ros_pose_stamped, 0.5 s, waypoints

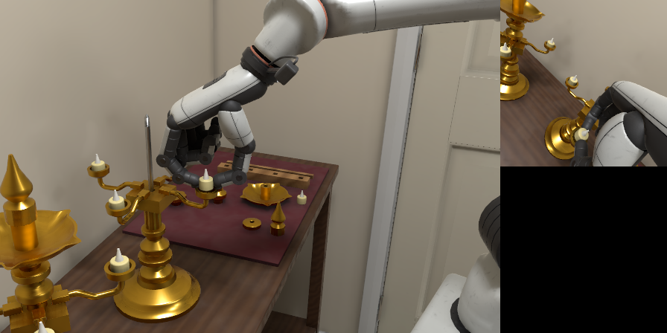R 480 291 966, -3 3 -100, 86 51 -1, 6, tips 25 45 155, 25 83 156, 9 62 98, -14 58 88, -30 57 79. Base. Camera -2 868 1345, 52 -75 -42, -82 -58 2
pose: {position: {x: 0.4802, y: 0.2909, z: 0.9655}, orientation: {x: -0.496, y: -0.868, z: -0.007, w: 0.021}}
gripper: {position: 0.0059}
thumb: {thumb_x: 0.0246, thumb_y: 0.0453, thumb_z: 0.1547}
index: {index_x: 0.0255, index_y: 0.0833, index_z: 0.1562}
middle: {middle_x: 0.0088, middle_y: 0.0617, middle_z: 0.0980}
ring: {ring_x: -0.0137, ring_y: 0.0578, ring_z: 0.0876}
little: {little_x: -0.0300, little_y: 0.0569, little_z: 0.0788}
base: {forward: 0.0000, left: 0.0000, turn_left: 0.000}

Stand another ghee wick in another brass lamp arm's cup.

pose: {position: {x: 0.4808, y: 0.2911, z: 0.9649}, orientation: {x: -0.496, y: -0.868, z: -0.011, w: 0.015}}
gripper: {position: 0.0102}
thumb: {thumb_x: 0.0245, thumb_y: 0.0417, thumb_z: 0.1549}
index: {index_x: 0.0255, index_y: 0.0864, index_z: 0.1563}
middle: {middle_x: 0.0087, middle_y: 0.0618, middle_z: 0.0980}
ring: {ring_x: -0.0139, ring_y: 0.0582, ring_z: 0.0883}
little: {little_x: -0.0302, little_y: 0.0569, little_z: 0.0795}
base: {forward: -0.0004, left: 0.0003, turn_left: 0.000}
